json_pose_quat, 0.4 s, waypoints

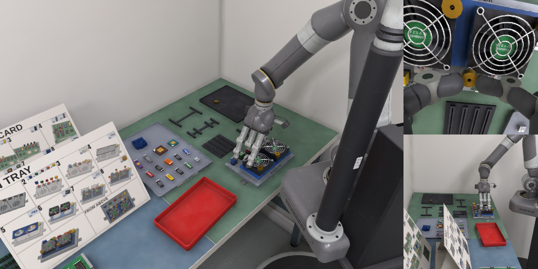R 371 151 85, -2 5 -100, -57 82 5, 12, tips 0 -20 158, 30 101 174, 0 15 160, -30 94 177. Base. Camera -461 576 885, 75 -19 -63, -27 -96 -3
{"arm": {"position": [0.371, 0.151, 0.085], "rotation": [0.003, 0.301, -0.953, -0.026], "gripper": 0.012, "thumb": [0.000, -0.020, 0.158], "index": [0.030, 0.101, 0.174], "middle": [0.000, 0.015, 0.160], "ring": [-0.030, 0.094, 0.177]}, "base": [0.000, 0.000, 0.000]}

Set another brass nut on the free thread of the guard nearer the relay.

{"arm": {"position": [0.370, 0.151, 0.079], "rotation": [0.002, 0.300, -0.953, -0.026], "gripper": 0.000, "thumb": [0.000, -0.014, 0.156], "index": [0.030, 0.108, 0.170], "middle": [0.000, 0.007, 0.156]}}
